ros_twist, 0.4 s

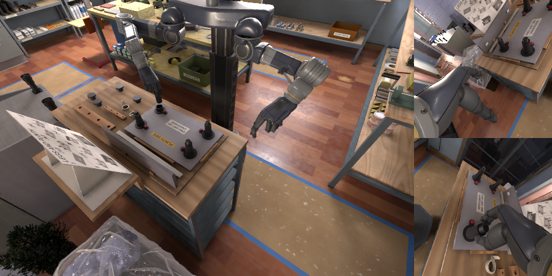R 370 -162 992, 1 0 -100, 46 89 0, 22, tips 16 26 124, 23 64 126, 7 61 125, -10 43 56, -22 42 50. L 449 440 1068, 0 0 -100, -79 62 0, 96, tips 15 12 123, 23 -106 124, 6 -106 125, -10 -40 66, -22 -39 60. Base. Camera 1001 509 1605, -57 -34 -75, -48 88 -4

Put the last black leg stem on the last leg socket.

right_twist: {linear: {x: 0.040, y: 0.020, z: -0.039}, angular: {x: 0.01, y: -0.02, z: 0.00}}
right_gripper: {position: 0.007}
right_thumb: {thumb_x: 0.000, thumb_y: 0.000, thumb_z: 0.000}
right_index: {index_x: 0.000, index_y: 0.000, index_z: 0.000}
right_middle: {middle_x: 0.000, middle_y: 0.000, middle_z: 0.000}
right_ring: {ring_x: 0.000, ring_y: 0.000, ring_z: 0.000}
right_little: {little_x: 0.000, little_y: 0.000, little_z: 0.000}
left_twist: {linear: {x: 0.000, y: 0.001, z: 0.000}, angular: {x: 0.00, y: 0.00, z: 0.00}}
left_gripper: {position: 0.096}
left_thumb: {thumb_x: 0.000, thumb_y: 0.000, thumb_z: 0.000}
left_index: {index_x: 0.000, index_y: 0.000, index_z: 0.000}
left_middle: {middle_x: 0.000, middle_y: 0.000, middle_z: 0.000}
left_ring: {ring_x: 0.000, ring_y: 0.000, ring_z: 0.000}
left_little: {little_x: 0.000, little_y: 0.000, little_z: 0.000}
cmd_vel: {linear: {x: 0.000, y: 0.000}, angular: {z: 0.000}}
